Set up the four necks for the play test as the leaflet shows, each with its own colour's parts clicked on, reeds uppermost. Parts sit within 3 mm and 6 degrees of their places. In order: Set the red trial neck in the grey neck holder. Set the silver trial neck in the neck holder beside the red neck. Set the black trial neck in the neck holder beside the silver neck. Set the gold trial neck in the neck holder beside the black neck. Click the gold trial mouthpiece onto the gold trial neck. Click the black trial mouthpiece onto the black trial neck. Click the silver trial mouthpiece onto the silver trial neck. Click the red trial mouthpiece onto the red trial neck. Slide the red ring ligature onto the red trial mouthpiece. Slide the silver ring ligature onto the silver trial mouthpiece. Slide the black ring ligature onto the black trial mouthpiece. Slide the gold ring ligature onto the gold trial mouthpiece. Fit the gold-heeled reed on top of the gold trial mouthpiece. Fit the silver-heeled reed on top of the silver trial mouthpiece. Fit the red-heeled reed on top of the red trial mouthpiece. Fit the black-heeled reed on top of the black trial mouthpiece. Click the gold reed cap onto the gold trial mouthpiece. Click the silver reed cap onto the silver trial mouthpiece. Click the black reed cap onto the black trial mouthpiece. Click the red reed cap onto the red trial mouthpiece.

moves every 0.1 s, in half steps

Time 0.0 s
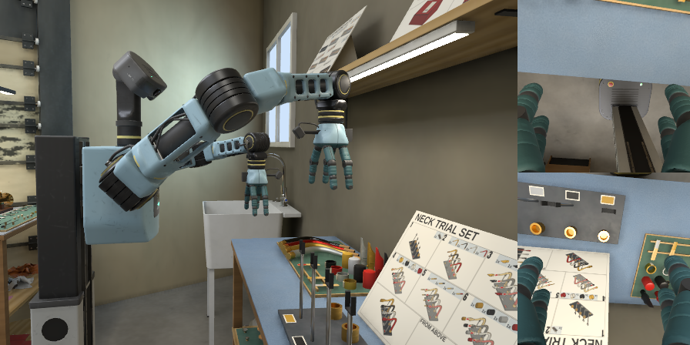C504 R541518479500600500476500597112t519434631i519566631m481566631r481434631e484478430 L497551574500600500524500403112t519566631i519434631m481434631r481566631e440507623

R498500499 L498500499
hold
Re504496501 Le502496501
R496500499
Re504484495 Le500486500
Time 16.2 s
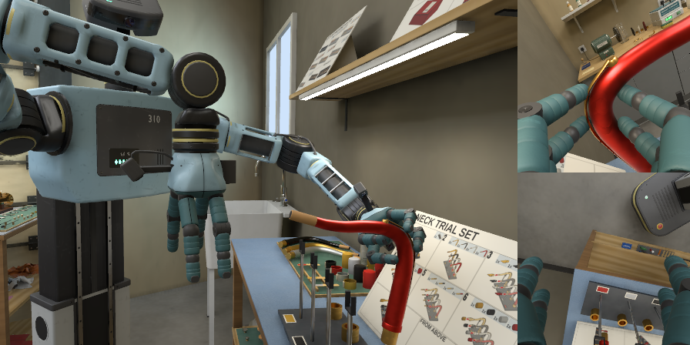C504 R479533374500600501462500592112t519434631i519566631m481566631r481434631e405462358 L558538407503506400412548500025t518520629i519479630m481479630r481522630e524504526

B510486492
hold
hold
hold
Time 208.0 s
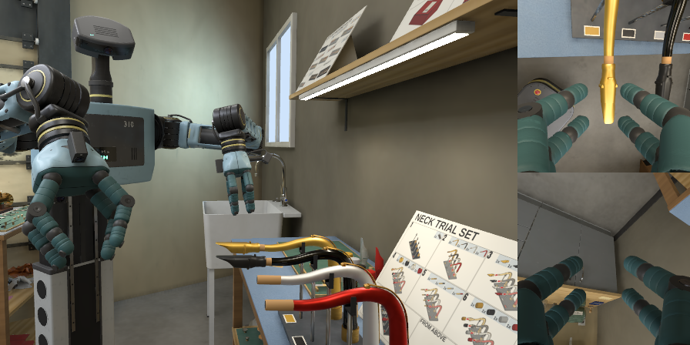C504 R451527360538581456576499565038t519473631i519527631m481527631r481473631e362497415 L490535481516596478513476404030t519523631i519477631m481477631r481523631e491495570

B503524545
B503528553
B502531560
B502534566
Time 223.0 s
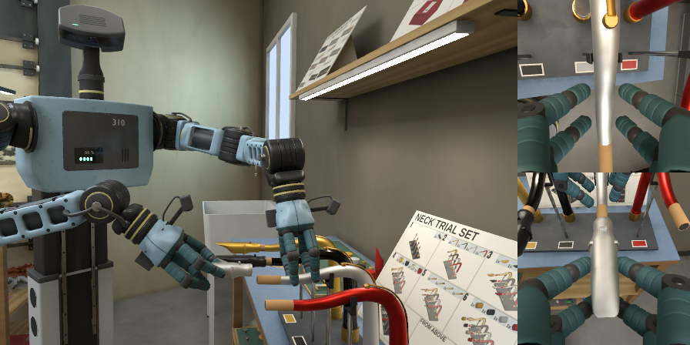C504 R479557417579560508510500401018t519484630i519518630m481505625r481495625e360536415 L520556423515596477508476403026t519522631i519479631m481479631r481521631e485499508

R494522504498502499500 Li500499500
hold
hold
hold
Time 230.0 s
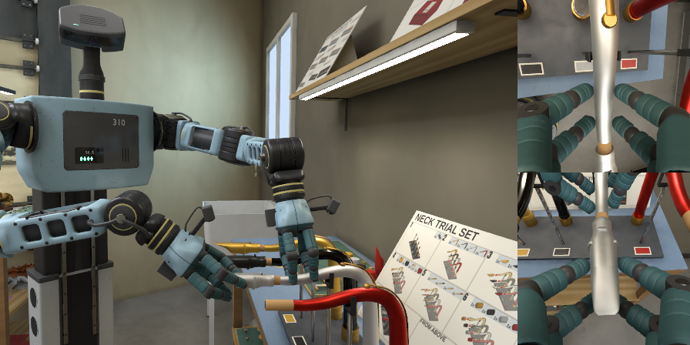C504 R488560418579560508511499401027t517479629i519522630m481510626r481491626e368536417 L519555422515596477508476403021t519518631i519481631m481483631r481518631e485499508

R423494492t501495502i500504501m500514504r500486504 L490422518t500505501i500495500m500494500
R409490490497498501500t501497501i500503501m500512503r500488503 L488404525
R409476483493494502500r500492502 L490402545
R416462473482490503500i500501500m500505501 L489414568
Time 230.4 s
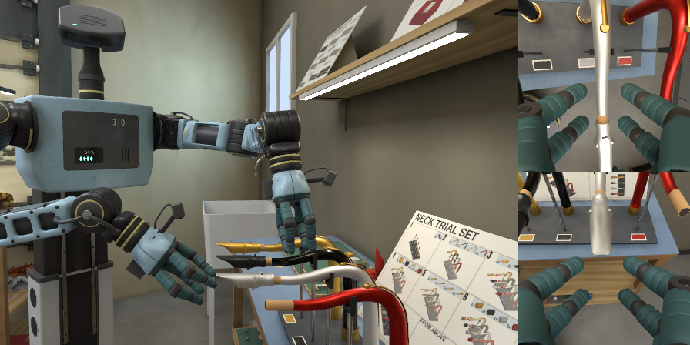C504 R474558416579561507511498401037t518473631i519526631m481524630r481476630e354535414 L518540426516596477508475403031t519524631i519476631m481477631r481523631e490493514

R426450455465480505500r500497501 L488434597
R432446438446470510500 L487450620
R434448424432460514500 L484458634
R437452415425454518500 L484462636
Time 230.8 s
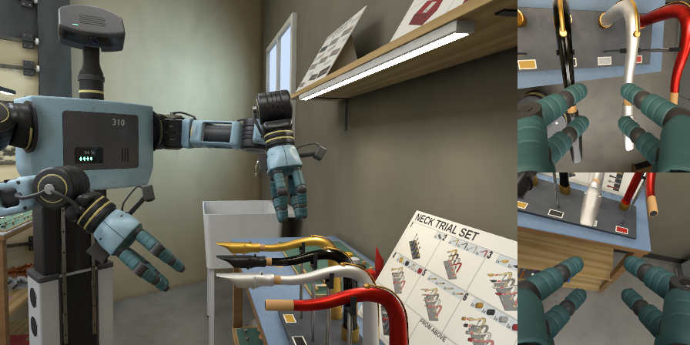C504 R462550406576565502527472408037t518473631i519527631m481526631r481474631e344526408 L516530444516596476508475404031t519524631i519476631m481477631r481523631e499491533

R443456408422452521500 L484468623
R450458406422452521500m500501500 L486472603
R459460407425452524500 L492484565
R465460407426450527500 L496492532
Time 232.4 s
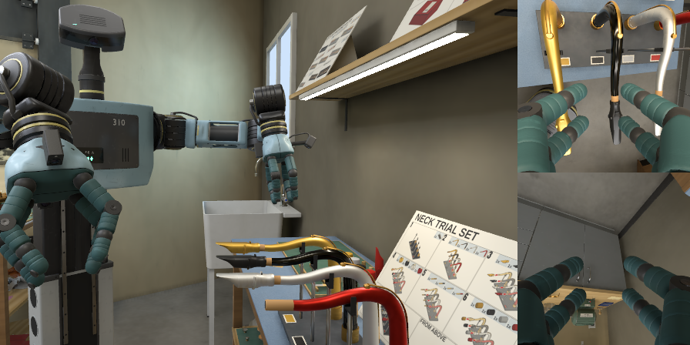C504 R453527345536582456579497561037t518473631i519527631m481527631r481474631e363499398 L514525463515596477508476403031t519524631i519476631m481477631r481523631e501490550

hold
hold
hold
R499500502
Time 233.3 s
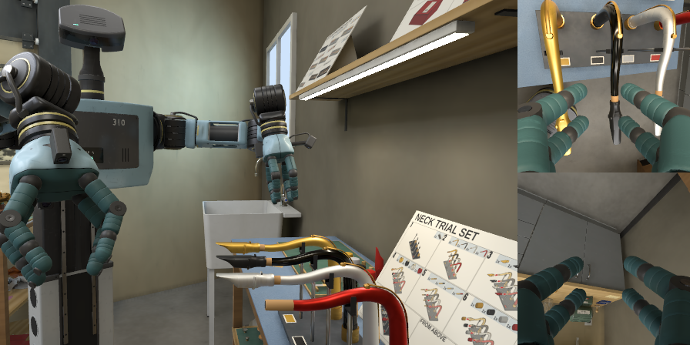C504 R454526344536582455578500562037t518473631i519527631m481527631r481474631e364499398 L514525463515596477508476403031t519524631i519476631m481477631r481523631e501491550

hold
hold
B500501502
B500504509
B501508518
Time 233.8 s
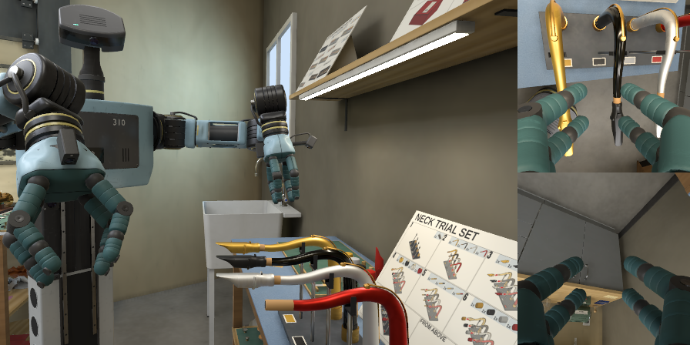C504 R457527346537582456577500563037t518473631i519527631m481527631r481474631e366499398 L515525466516596478509476403031t519524631i519476631m481477631r481523631e501491552

B502512528
B502517537
B502521547
B502524555
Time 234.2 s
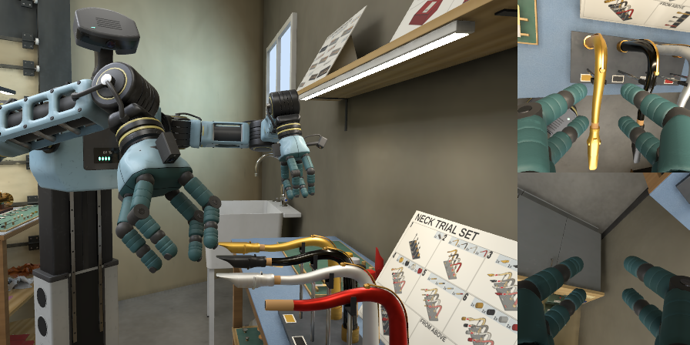C504 R483527361542582460569500572037t518473631i519527631m481527631r481474631e384499402 L527525487518596479521476405031t519524631i519476631m481477631r481523631e502491569

B502527562
B502530567
B502533573
B502535578
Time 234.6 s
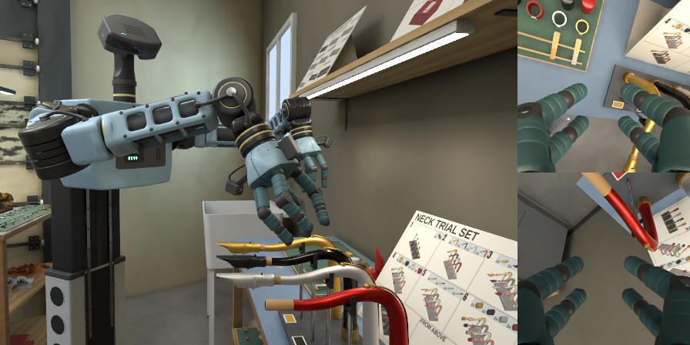C504 R522527395549582469553500585037t518473631i519527631m481527631r481474631e415499414 L539525527522596484540476411031t519524631i519476631m481477631r481523631e499491601

B502536581
B503536582
B503537583
B502537583
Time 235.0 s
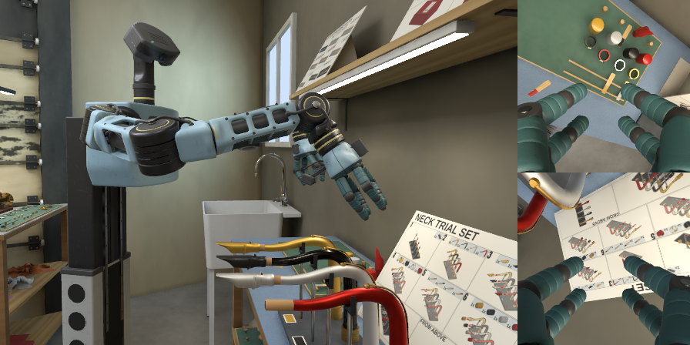C504 R555527438554582480534500594037t518473631i519527631m481527631r481474631e451499436 L544525571525596488558476422031t519524631i519476631m481477631r481523631e487491639

B502536581
B502535579
B502533575
B502531569
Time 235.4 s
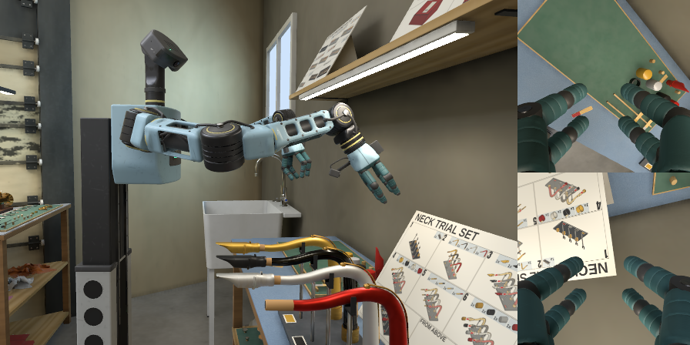C504 R581526499557582495509500600037t518473631i519527631m481527631r481474631e478499466 L536525624527596495576476439031t519524631i519476631m481477631r481523631e466491671

B502528563
B502525556
B502521549
B502517540
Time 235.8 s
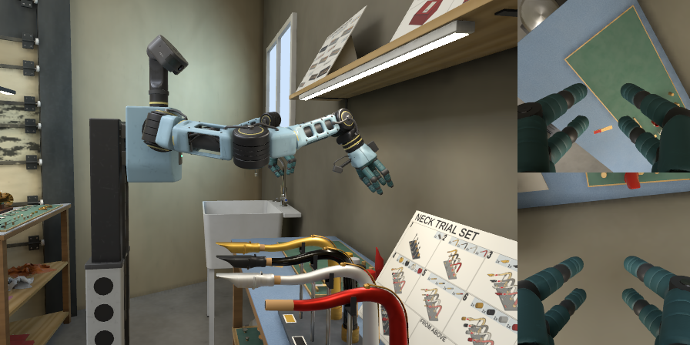C504 R589526538558582504493500600037t518473631i519527631m481527631r481474631e494499491 L525525655528596499584475452031t519524631i519476631m481477631r481523631e447491691

B501514531
B501510521
B501505511
hold
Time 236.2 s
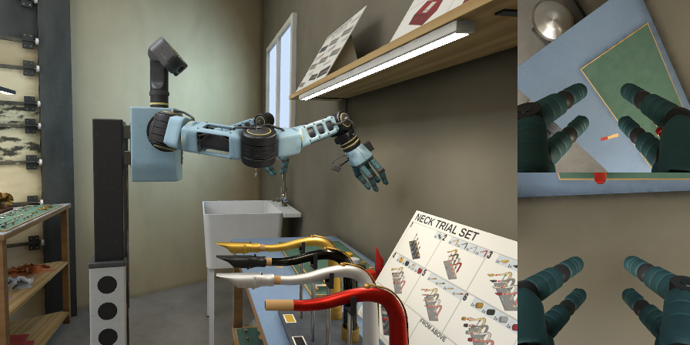C504 R590526552557582507487500599037t518473631i519527631m481527631r481474631e499499502 L520525665528596501587475457031t519524631i519476631m481477631r481523631e439491698

hold
hold
hold
hold
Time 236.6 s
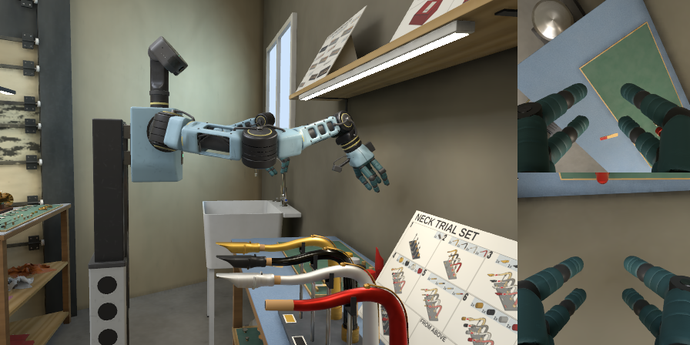C504 R591527550557582507488500599037t518473631i519527631m481527631r481474631e499499502 L520525663527596501587476457031t519524631i519476631m481477631r481523631e439491698

hold
hold
hold
hold
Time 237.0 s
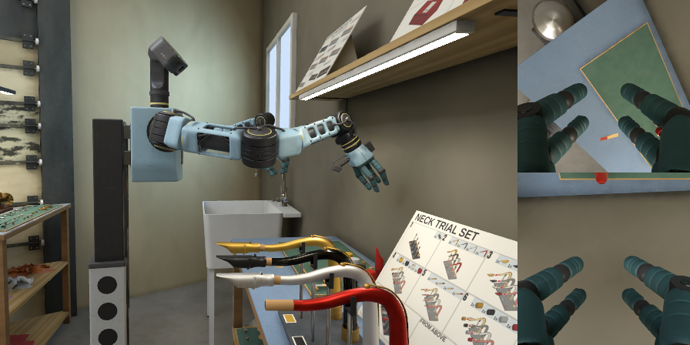C504 R591527551557582507487500599037t518473631i519527631m481527631r481474631e499499502 L520525664527596501587476457031t519524631i519476631m481477631r481523631e439491698

R497536495
R496574492
R496618492
R497640495
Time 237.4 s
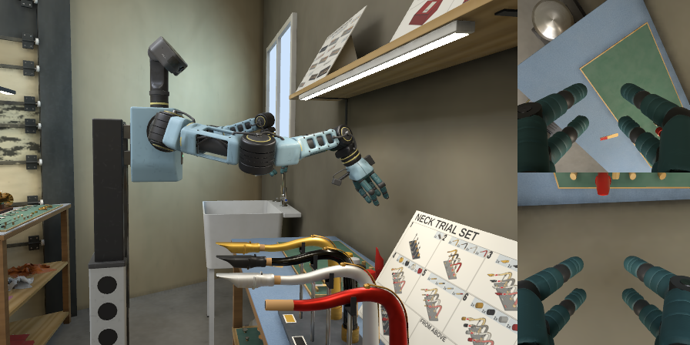C504 R591540550557582507488500599037t518473631i519527631m481527631r481474631e498503501 L520525664528596501587476457031t519524631i519476631m481477631r481523631e439491698

R497654497
R496654499501500498500
R496646501
R494630500
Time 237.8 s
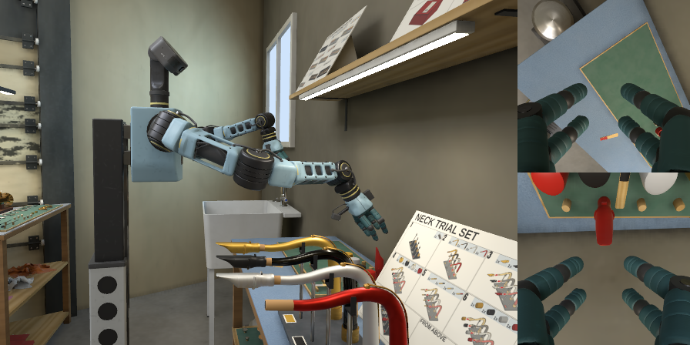C504 R591566550557582507488500599037t518473631i519527631m481527631r481474631e495513503 L520525664527596501587476457031t519524631i519476631m481477631r481523631e439491698

R496586501
R496542499
hold
hold
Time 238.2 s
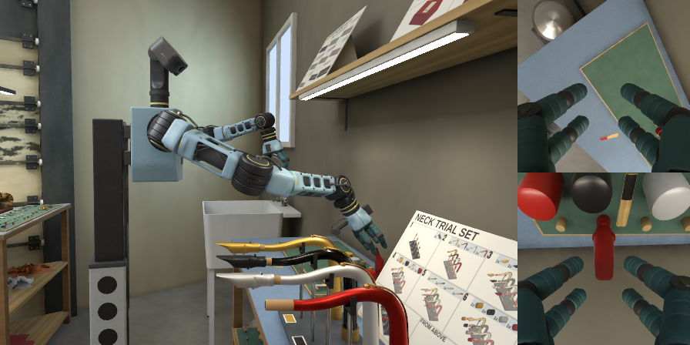C504 R591575550558581507488500599037t518473631i519527631m481527631r481474631e494517505 L520525664527596501587476457031t519524631i519476631m481477631r481523631e439491698

hold
R508512501500502500500
R518526504500504500500
R527538507500504500500
R528540505
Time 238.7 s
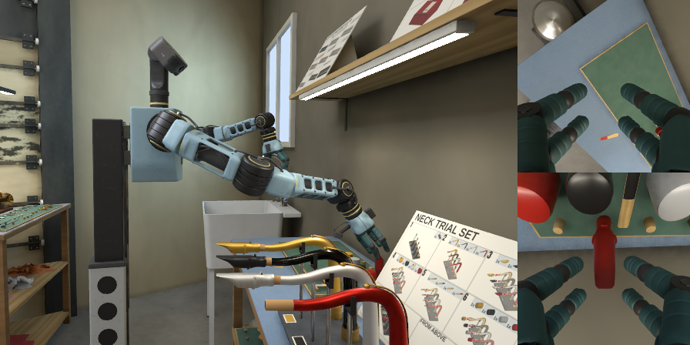C504 R593579550558582506489500599037t518473631i519527631m481527631r481474631e495518511 L520525664528596501587476457031t519524631i519476631m481477631r481523631e439491698

R526536504
R518530502t500505500i500495500m500496500r500505500
R510518501
Rm500496500r500505500
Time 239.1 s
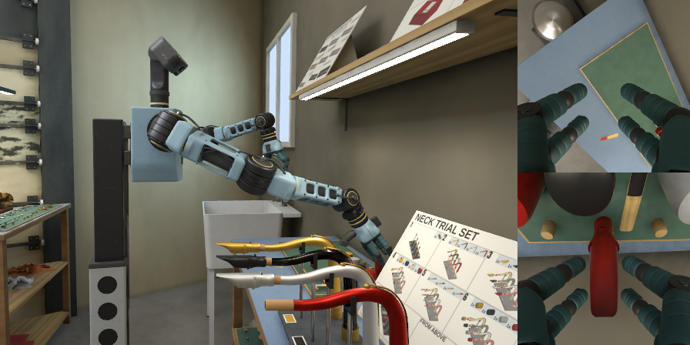C504 R598585551558582506489500599031t518477631i519524631m481525631r481476631e497518520 L520525664527596501587476457031t519524631i519476631m481477631r481523631e439491698

Rt500503500i500496500m500496500r500504500
Rt500504499i500494499m500494499r500507498
Rt500515495i500477491m500478492r500523491
Rt500504499i500494498m500494498r500507498
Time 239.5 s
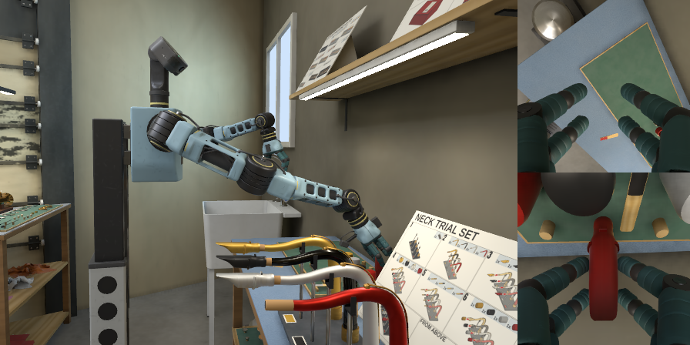C504 R598585551558581506490500599021t518481630i519519630m481517630r481485629e497518521 L520525664527596501587476457031t519524631i519476631m481477631r481523631e439491698

Rt500516494i500476489m500479491r500521490
Rt500527486i500461475m500471481r500528480
Rt500533480i500454465m500465472r500534471
R494494498m500469474r500531474 L501500498t500502499i500499499m500498500r500502500
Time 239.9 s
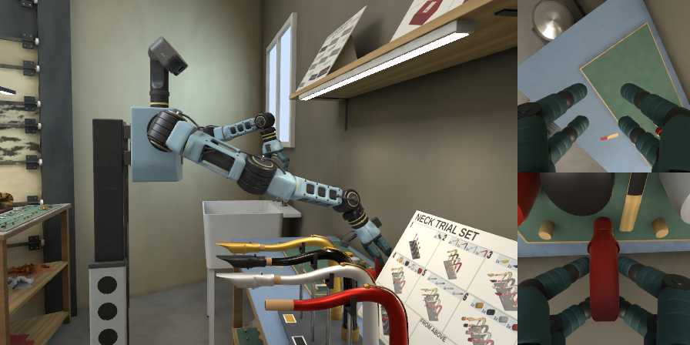C504 R598585551558581506490500599019t518483629i519518630m481506626r481496625e497518521 L520525664527596501587476457031t519524631i519476631m481477631r481523631e439491698

R494480498t500532481i500453464m500468474r500532474 L522508490500502500500
R496460499i500453463r500531474 L548516480500506500500i500499500
R497430497 L579526469500510500500i500499500
R499404497e508466461 L599532460501512498500
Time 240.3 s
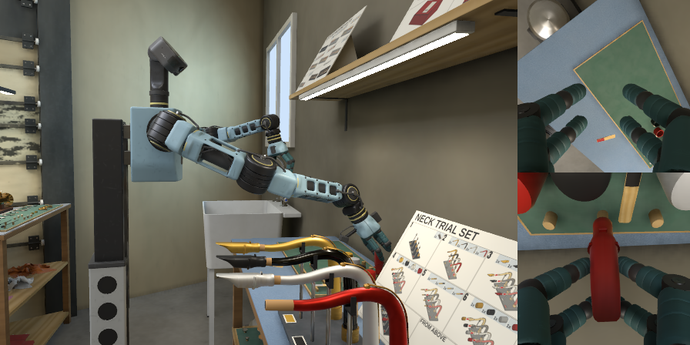C504 R598579551558581506490500599018t518483629i519518630m481506626r481497625e497517518 L527528662527596500586476454034t519525631i519475631m481475631r481525631e445491694

R495380496e510456455 L609536455501512498500
R489368496 L609536455501512496500
R470366495 L597532460501510496500
R449370494 L579526469501508496500
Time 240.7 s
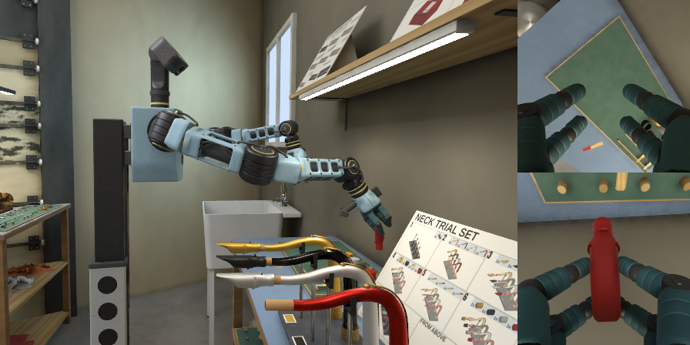C504 R597558551558581506490500599018t518483629i519518630m481506626r481497625e498509508 L546534654527596498582476448034t519525631i519475631m481475631r481525631e459492679

R425378491 L548516480
R407386489 L522506490
R397392488
R396394490
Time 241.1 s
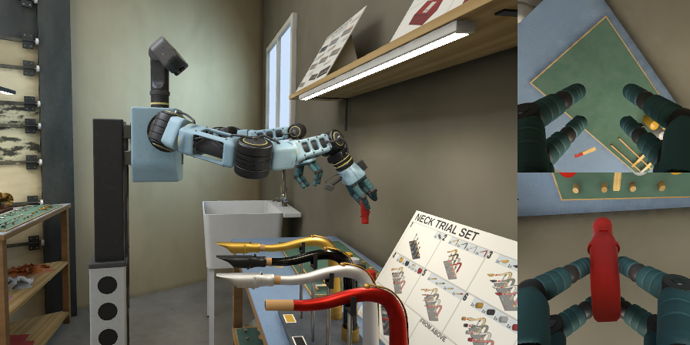C504 R583538549558581506490500599018t518483629i519518630m481506626r481497625e494504494 L553536651527596498581476447034t519525631i519475631m481475631r481525631e463492672

R406406491
R420422493
R449452496
R473476498
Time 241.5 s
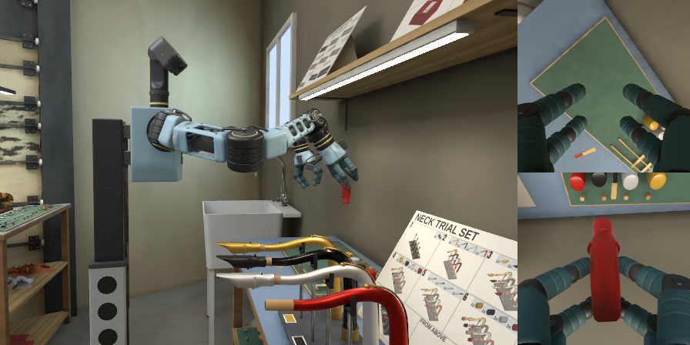C504 R569524547558581506490500599018t518483629i519518630m481506626r481497625e490500487 L553536651528596498581475447034t519525631i519475631m481475631r481525631e463492672

hold
hold
hold
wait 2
R497498503 L496498501
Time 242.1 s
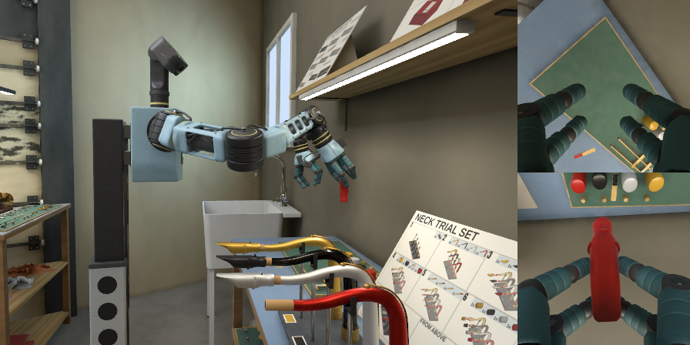C504 R568523547558581506490500599018t518483629i519518630m481506626r481497625e490500486 L553536651528596498581475447034t519525631i519475631m481475631r481525631e463492672

L495496503
R497498503
hold
hold
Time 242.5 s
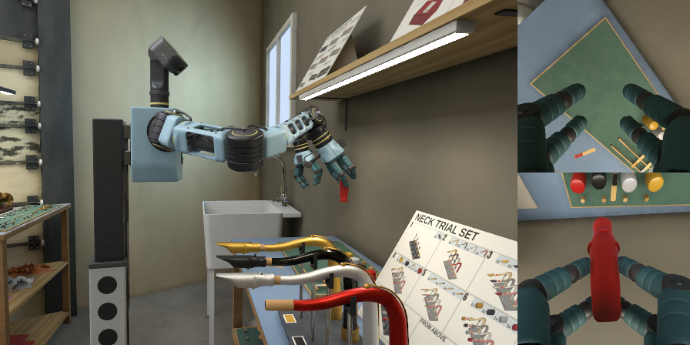C504 R568523547558581506490500599018t518483629i519518630m481506626r481497625e490500486 L553536652528596498581475447034t519525631i519475631m481475631r481525631e463492672

hold
B500498498
R497498501 B499493493
B498486485
B497478476
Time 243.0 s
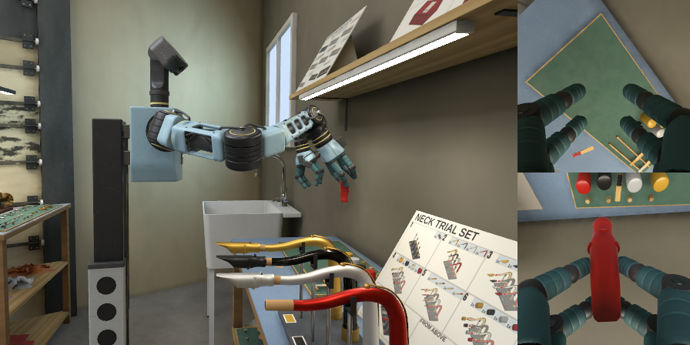C504 R568523543558581504492501600018t518483629i519518630m481506626r481497625e489500482 L555536647528596497580475445034t519525631i519475631m481475631r481525631e466492668

L497498489 B496470467
B495463459
B493458453
Rt501531482i500453462 B492452447
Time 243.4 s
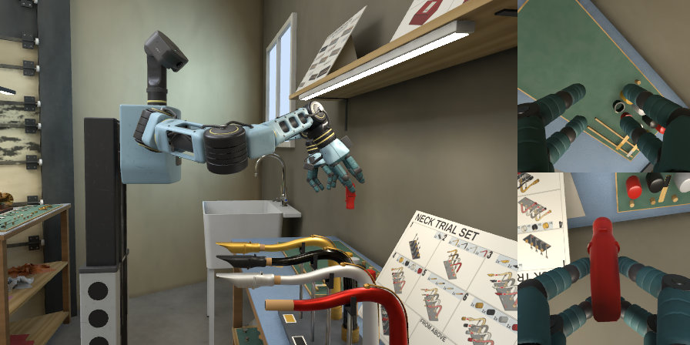C504 R564523508558581498503500600018t518483629i519518630m481506626r481497625e479500458 L563536613527596494573475436034t519525631i519475631m481475631r481525631e477492646

B491447442
B490443437
B489440433
B489437430
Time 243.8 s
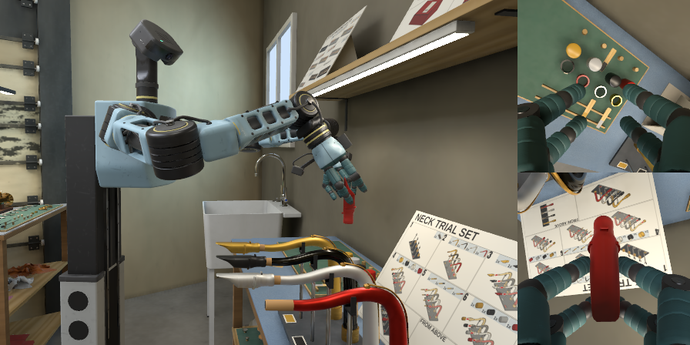C504 R553523463557581489519500598018t519483629i519518630m481506626r481497625e457500422 L569536567526596490562475426034t519525631i519475631m481475631r481525631e490492607

B489436428
B488435428
B488435428
B489437430
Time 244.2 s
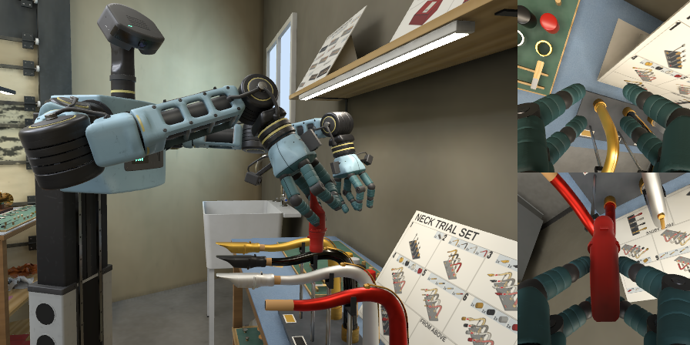C504 R527524405553581477539500592018t520483629i519518630m481506626r481497625e424500386 L564536504523596485545476414034t519525631i519475631m481475631r481525631e496492560

B489439432
B490442435
B491446439
B492451445
